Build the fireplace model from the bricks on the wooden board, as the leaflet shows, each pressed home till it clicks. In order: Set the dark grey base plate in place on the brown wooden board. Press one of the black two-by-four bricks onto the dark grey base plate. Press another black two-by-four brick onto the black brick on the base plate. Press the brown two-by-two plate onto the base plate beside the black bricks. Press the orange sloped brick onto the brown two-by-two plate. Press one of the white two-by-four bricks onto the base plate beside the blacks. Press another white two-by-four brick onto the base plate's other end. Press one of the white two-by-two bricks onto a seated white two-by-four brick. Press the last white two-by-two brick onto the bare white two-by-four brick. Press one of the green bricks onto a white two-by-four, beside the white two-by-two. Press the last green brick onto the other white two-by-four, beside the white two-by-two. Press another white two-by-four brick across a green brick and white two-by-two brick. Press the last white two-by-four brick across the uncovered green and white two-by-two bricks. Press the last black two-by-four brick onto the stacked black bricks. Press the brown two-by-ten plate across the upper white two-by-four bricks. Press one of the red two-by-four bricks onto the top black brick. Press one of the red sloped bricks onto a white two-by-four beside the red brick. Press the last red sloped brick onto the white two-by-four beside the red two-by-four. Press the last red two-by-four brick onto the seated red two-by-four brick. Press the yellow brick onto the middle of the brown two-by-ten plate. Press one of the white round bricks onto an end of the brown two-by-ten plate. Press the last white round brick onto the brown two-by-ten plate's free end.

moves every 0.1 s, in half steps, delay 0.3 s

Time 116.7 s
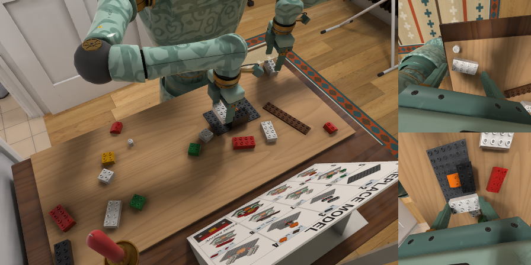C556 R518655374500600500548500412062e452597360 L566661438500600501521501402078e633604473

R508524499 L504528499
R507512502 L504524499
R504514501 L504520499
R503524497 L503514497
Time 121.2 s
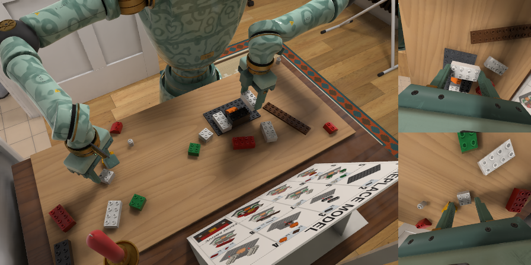C556 R439661328500600499464500407046e398600384 L540655386499600500548501412062e601598431

R506516498 L504556499
R508526497 L503562497
R506526498501500502500 L501538496
R504522501 L499516498
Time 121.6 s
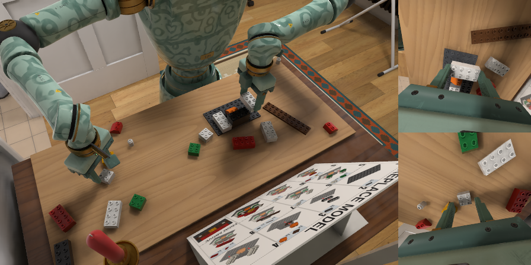C556 R439662328500600499464500407046e398600384 L540658386499600500548501412062e601599431

R503520501 L500510500
R504516499 L502518499
R504510499 L504532499
L504536499
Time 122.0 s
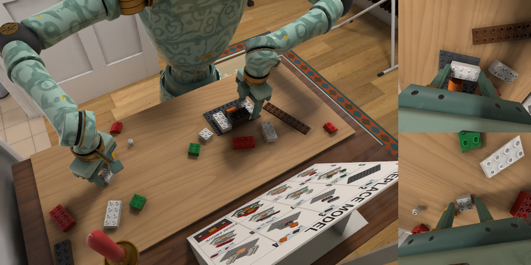C556 R440667328500600500464500407046e398601383 L540666386499600500548501412062e600605431

hold
L504524499
L504512499
L504508499
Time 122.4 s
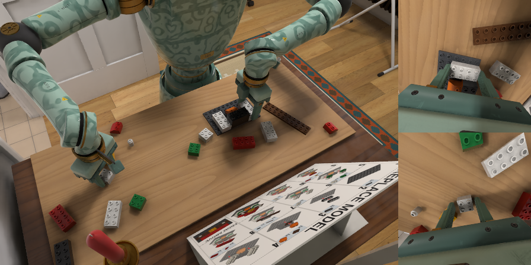C556 R440668328500600499464499407046e399602383 L540667386499600500548500412062e600606431

L504506499
hold
hold
hold
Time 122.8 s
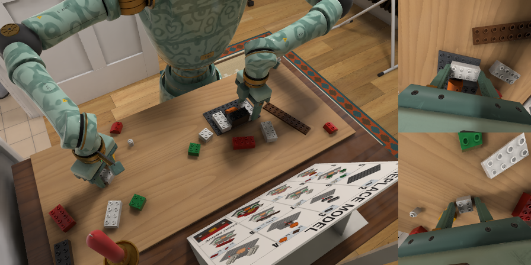C556 R440668327500600500464500407046e399602383 L540667386499600500548500412062e600606431

R504502499500500500460 L503506501501498502510
R504502499500500500460 L503506501501498502509
R502502499500500500465
hold
R512490504500494500500 L504488499
R527468512500484500500 L504460501
